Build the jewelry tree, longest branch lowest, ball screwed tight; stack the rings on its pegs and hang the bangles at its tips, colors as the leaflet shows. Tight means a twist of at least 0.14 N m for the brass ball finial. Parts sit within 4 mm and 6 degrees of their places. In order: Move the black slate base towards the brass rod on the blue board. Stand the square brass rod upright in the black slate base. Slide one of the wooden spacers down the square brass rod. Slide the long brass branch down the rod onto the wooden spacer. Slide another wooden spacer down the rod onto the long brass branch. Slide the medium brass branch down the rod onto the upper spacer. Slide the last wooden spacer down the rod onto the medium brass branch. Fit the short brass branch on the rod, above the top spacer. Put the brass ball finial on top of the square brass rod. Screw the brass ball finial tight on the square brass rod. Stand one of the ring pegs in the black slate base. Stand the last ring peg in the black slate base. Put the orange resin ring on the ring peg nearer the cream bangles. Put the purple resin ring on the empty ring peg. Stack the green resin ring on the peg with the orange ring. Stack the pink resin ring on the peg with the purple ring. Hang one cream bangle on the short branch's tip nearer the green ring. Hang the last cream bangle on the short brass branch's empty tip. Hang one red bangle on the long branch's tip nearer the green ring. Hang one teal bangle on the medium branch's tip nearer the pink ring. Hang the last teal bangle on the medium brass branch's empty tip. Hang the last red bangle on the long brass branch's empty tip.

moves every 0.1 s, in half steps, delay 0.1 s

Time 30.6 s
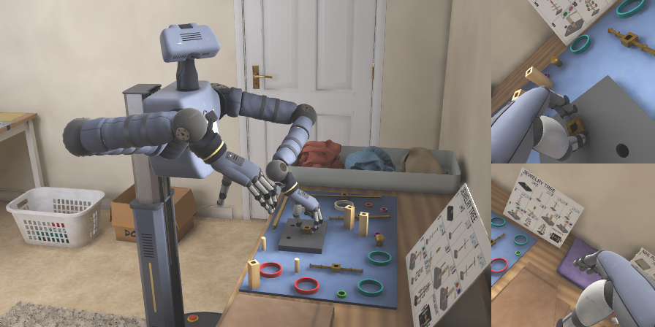C520 R494625522503599515598500480096t515488623i521606624m504606625r487607622l472604602e399594551 L542711651500600500404500527021t516471624i523435625m506436625r490457556l478458551e547637729

Lt500503500i499497500m500497500
Lt500503500i499496500m500496500
Lt500508500i500491500m500492500r500501504l500502504
Lt500506500i501491500m500495500l500501503
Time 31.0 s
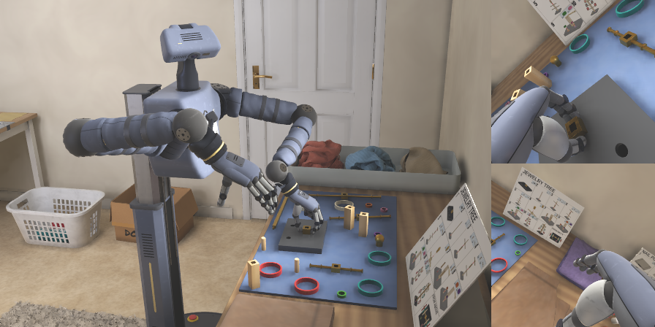C520 R494625522503599515598500480096t515488623i521606624m504606625r487607622l472604602e398594551 L541711651500600500404500527028t516475624i522432625m505432625r490458556l478458551e547637729

Lt500504500i502491500m501497500r500501507l501502506
Lr500501505l501500503
Lt500499500r500501504l500500503
L500502500r500500502l500500502
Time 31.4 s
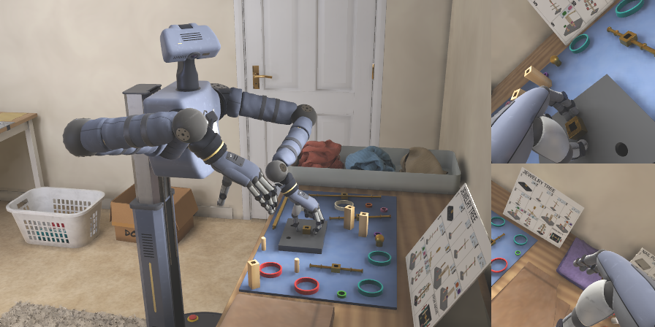C520 R494625522503599515598500480096t515488623i521606624m504606625r487607622l472604602e398594551 L541711651500600500404500527040t515480624i524423625m506427625r490460563l479460557e547637729

Lr500500502l500501503
Lt500492499i499504500m500503499r500500501l501501501
L500500500t501485497i499508499m500507498r500500498l501500498
Lt501480495i499511498m500509497r500500497
L500500500t499507501i500502500m500497501r500500501l500500501
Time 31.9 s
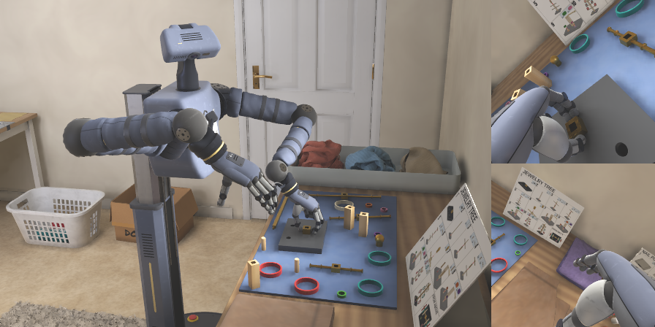C520 R494625522503599515598500480096t515488623i521606624m504606625r487607622l472604602e399594551 L541711651499600500404499527026t516471623i523428625m506432624r490460564l479461558e547637729

Lt499511502m500494502l500500502
L503496500t499513502i501496501m500493502
L500476500t500505501m500498501l500500501
L496452502t500500499e507462500
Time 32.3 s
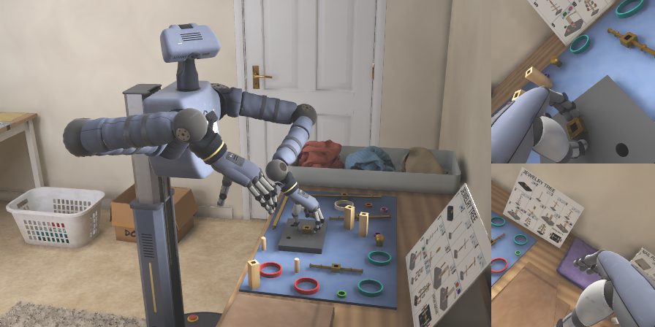C520 R494625522503599515598500480096t515488623i521606624m504606625r487607622l472604602e399594551 L541710651499600500404499527039t515481625i524427625m507426625r490460566l479461559e547636729

L486438505t500498500m500501500e509454502
L476436505e506462499
L472448504e504472498
L476466505e502478494
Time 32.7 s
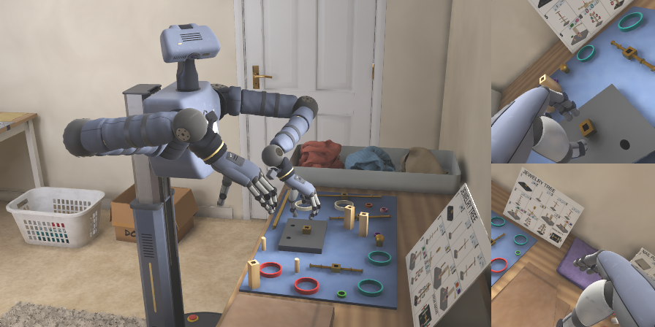C520 R494625522503599515598500480096t515488623i521606624m504606625r487607622l472604602e399594551 L538696652500600500404500527038t515480625i524427625m507427626r490460566l479461559e549629729

L486484502
hold
L500502500
hold
hold
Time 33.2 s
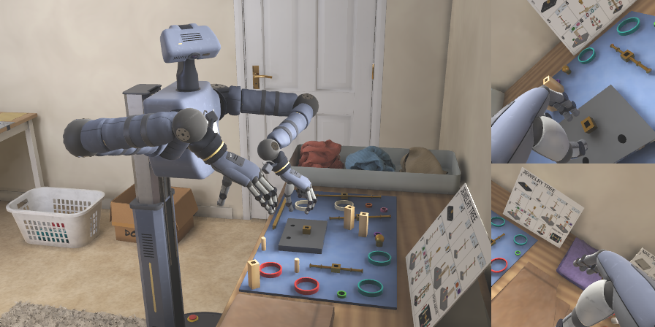C520 R494625522503599515598500480096t515488623i521606624m504606625r487607622l472604602e399594551 L535692652500600500404500527038t515479625i524427625m507427626r490460566l479461559e549627729

R504510505499500502500
R515530514498500506500
R528558526499500512500
R541582541498500516500e530516477
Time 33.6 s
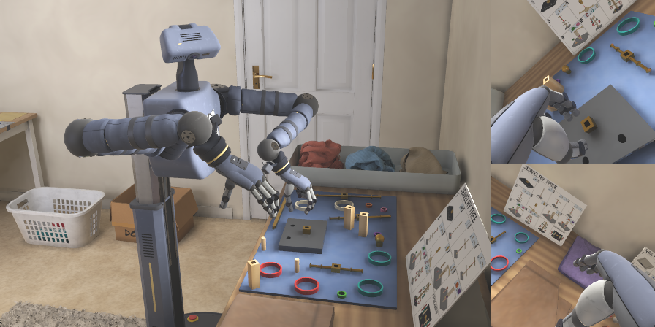C520 R496630524500599514598503480096t515488623i521606624m504606625r487607622l472604602e399594551 L535692652500600500404500527038t515479625i524427625m507427626r490460566l479461559e549627729

R551602559495498516500e539526472
R554616578494496515500e545530471
R549620600494494511500e549534472
R547616621495490504500e551540473
